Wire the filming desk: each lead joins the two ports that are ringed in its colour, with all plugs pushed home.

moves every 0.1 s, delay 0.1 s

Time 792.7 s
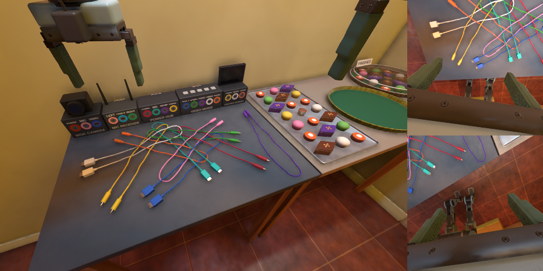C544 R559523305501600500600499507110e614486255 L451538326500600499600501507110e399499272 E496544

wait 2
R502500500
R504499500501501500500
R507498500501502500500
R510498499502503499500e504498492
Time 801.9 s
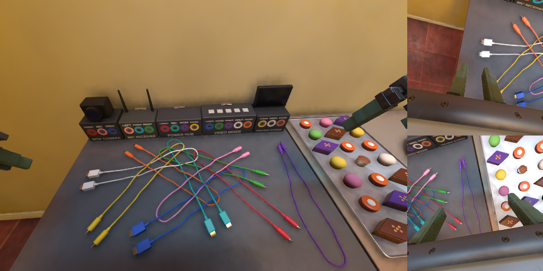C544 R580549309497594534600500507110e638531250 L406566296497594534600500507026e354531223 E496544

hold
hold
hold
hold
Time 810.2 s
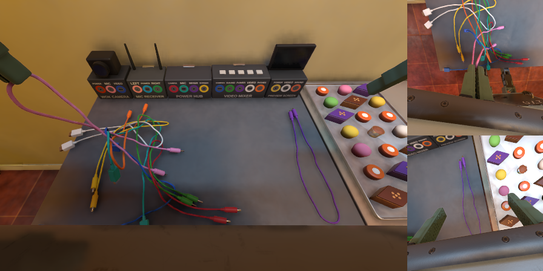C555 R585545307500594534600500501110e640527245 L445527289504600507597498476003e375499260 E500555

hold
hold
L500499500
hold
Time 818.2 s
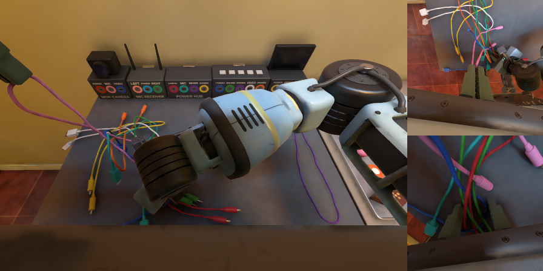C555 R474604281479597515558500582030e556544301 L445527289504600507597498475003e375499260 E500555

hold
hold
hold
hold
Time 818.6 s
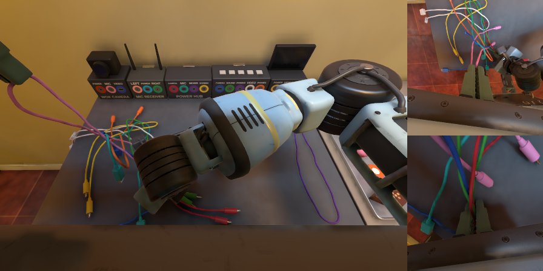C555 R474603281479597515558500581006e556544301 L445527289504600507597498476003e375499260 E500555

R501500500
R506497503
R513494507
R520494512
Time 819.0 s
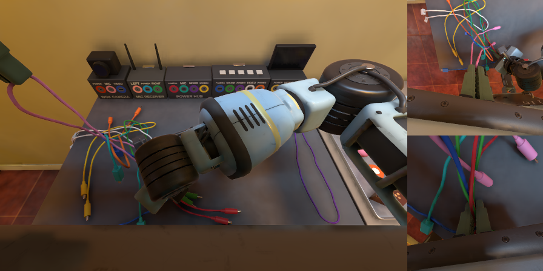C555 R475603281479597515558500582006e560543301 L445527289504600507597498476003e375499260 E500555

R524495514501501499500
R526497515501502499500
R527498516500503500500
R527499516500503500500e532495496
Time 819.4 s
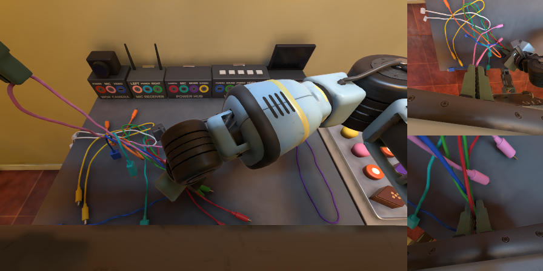C555 R486601288480597516559499580006e572542301 L445527289504600507597498475003e375499260 E500555

R526500516500503500500e529495495
R522500513
R518500510500502500500
R510500506
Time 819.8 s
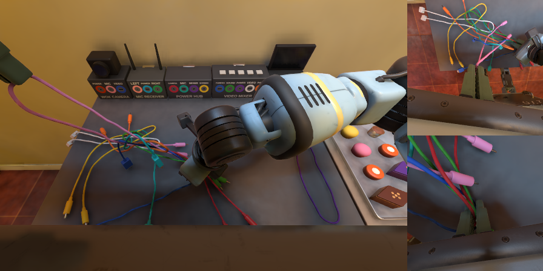C555 R496600294480597516562500578006e583541299 L445527289504600507597498475003e375499260 E500555

hold
hold
R500500500
hold
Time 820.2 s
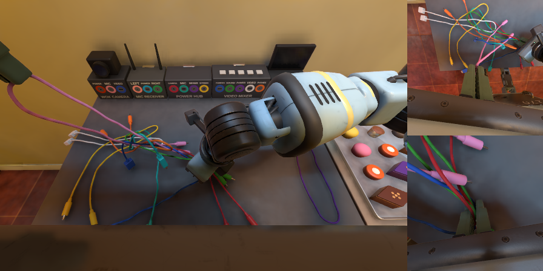C555 R497601295480597517563500578006e584541298 L445527289504600507597498475003e375499260 E500555

hold
R508498504
R516495508500499500500
R523494511
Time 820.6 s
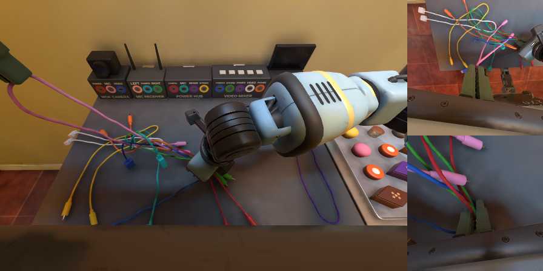C555 R500600296480597517563499578006e588540297 L445527289504600507597498475003e375499260 E500555

R526493513500498499500
R528493515
R529494515500499500500e529493486
R530495515500498500500e531494484
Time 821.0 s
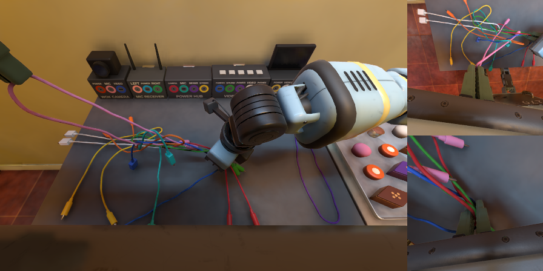C555 R510597302480597516561499579006e600538292 L445527289504600507597498475003e375499260 E500555

R530495515500498500500e529496483
R530496515500499500500e527497483
R530498515500499500500
R526498513
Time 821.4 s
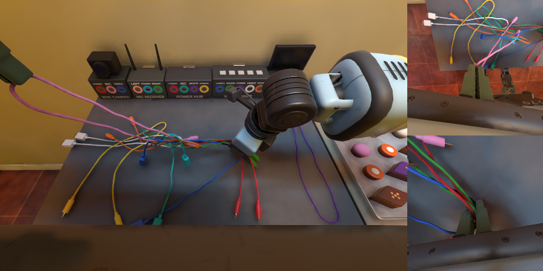C555 R523595308479597515559500581006e611537285 L445527289504600507597498476003e375499260 E500555

R519498510500499500500
R510499505500499499500
hold
hold
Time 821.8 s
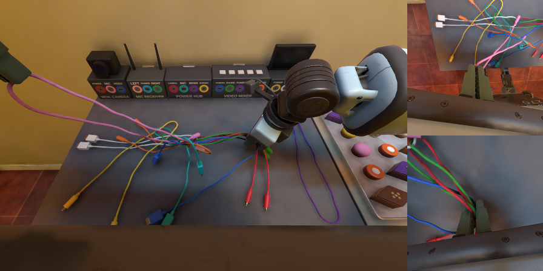C555 R530595311480597515558500582006e615537282 L445527289504600507597498476003e375499260 E500555

R500500500
hold
hold
hold
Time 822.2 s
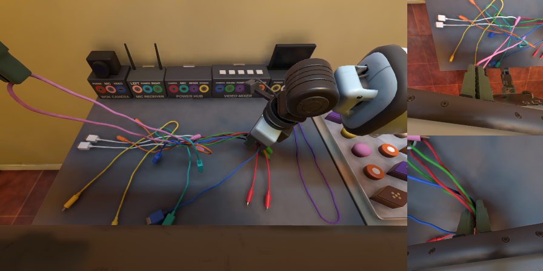C555 R530595311480597515558499582006e615537282 L445527289504600507597498476003e375499260 E500555

hold
hold
hold
hold
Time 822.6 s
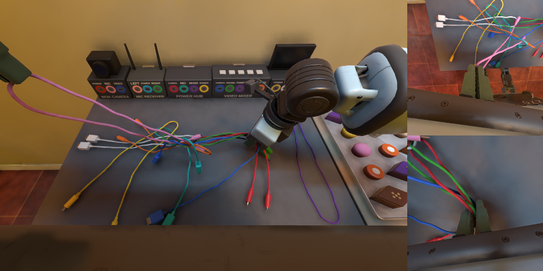C555 R530595311480597515558499582006e615537282 L445527289504600507597498476003e375499260 E500555

hold
hold
hold
hold
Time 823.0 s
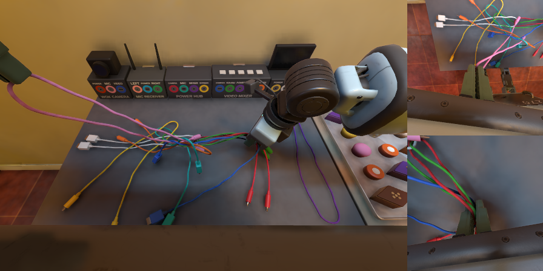C555 R530595311480597515558499582006e615537282 L445527289504600507597498476003e375499260 E500555

hold
hold
hold
hold
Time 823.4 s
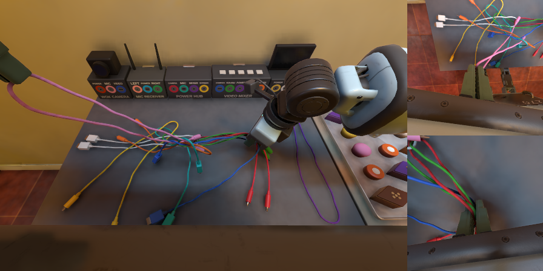C555 R530595311480597515558499582006e615537282 L445527289504600507597498476003e375499260 E500555

hold
R504501502 L493499501
R509503503500499500500 L486498503501500500500
R511504504 L481497504
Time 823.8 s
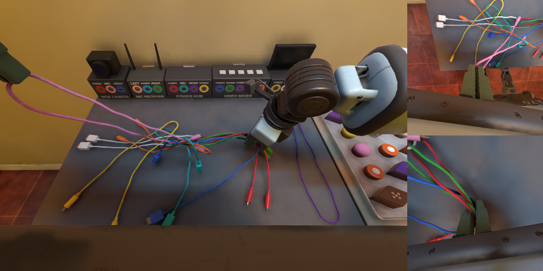C555 R531595312480597515557499582006e616537281 L443527289504600507597498476003e373500258 E500555

R511503504500499500500 L478496504501500501500
R511503504 L477496504e489506488
R511503504500499500500 L477497504501499500500
R511504503 L477497505
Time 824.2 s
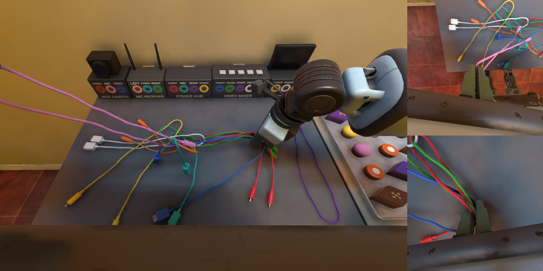C555 R536597314479597515556499583006e619538279 L434525291504600509597499476003e369503254 E500555

R511504503500499500500 L477497505501500501500
R511503504500499500500 L478496505
R510503504 L478496504501500501500
R506502502 L477496504
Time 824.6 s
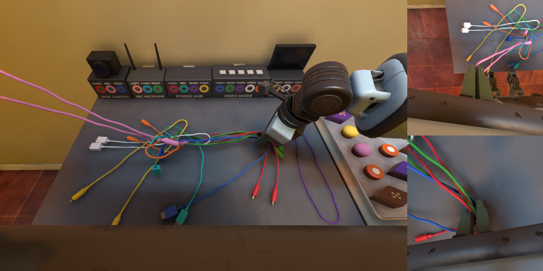C555 R540598315479597514555500584006e622539276 L424524293503599510597499476003e365507250 E500555

L477496504501500500500
L477496505
L477497504501500501500e494504490
L480497504e495502490
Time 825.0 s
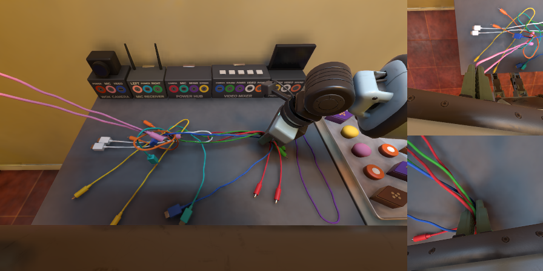C555 R541599315479597514555500584006e622539276 L415522295504599511597499476003e362510247 E500555

L484497503e496501491
L491498502501500500500
hold
L500500500
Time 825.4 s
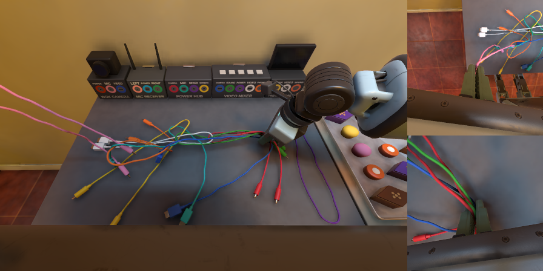C555 R541599315479597514555500584006e622539276 L409521296503599513597500476003e361510244 E500555

hold
hold
hold
hold
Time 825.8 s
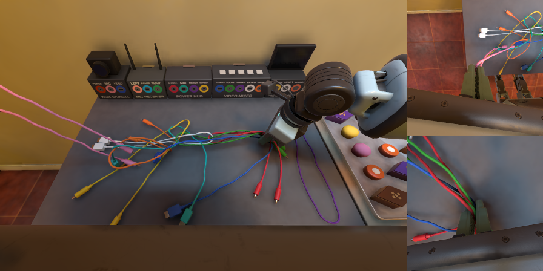C555 R541599315479597514555500584006e622539276 L409521296503599513597500476003e361510244 E500555

hold
hold
hold
hold
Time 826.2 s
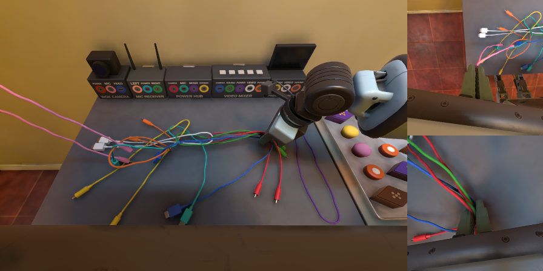C555 R541599315479597514555500584006e622539276 L409522296503599513597500476003e361510244 E500555

hold
hold
hold
hold
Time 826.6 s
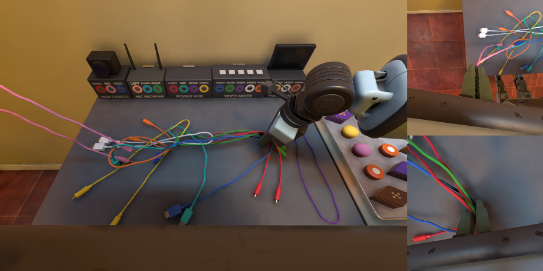C555 R541599315479597514555500584006e622539276 L409522296503599513597500476003e361510244 E500555

hold
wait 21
R501500500 L500499500500499500500
R506502502500503500500 L497493503502497500500
R511503505499507499500e503497496 L494485506504495500500e502492497
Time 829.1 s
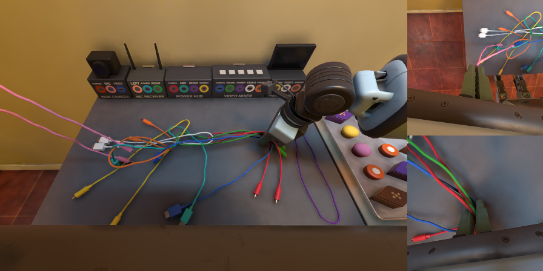C555 R542599316479597515556500583006e623539275 L408520296503599514597500477003e361510244 E500555

R514504506499510499500 L492479509505492499500e503488496
R515504507499510499500 L492476512506490499500e504488498
R515506506499510499500 L493478517506488499500e507488504
R513505506499509498500 L495480521504487500500e509487508
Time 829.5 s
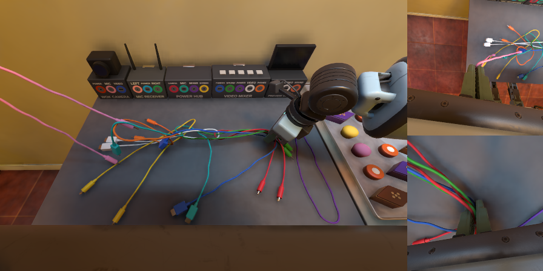C555 R548601318483597516568500574006e624539273 L405511302502598522600500492003e363505244 E500555

R507503503 L497483524502484500500e513483512
L500487525500481500500e515482514
R501500500 L503491526499480500500e517483516
L505493527499480500500e519484518
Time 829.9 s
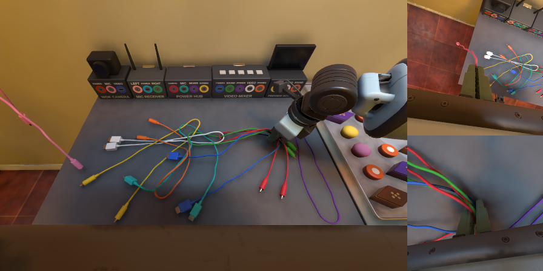C555 R550602319485598516570499571006e625539273 L405506313496597522598500518003e370498250 E500555

L505495528499480500500e521486519
L505495527499480500500e521487518
L505496523499482500500e520488516
L504496518499486500500
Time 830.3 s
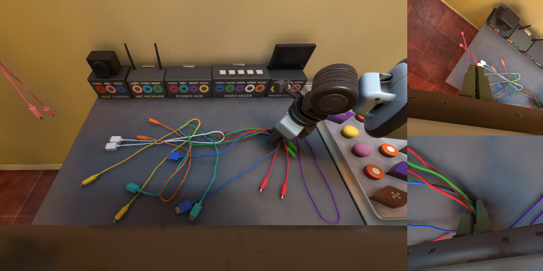C555 R550602319485598516570499571006e625539273 L407503324490598518589501546003e379492258 E500555

L502498511500492500500
hold
hold
hold
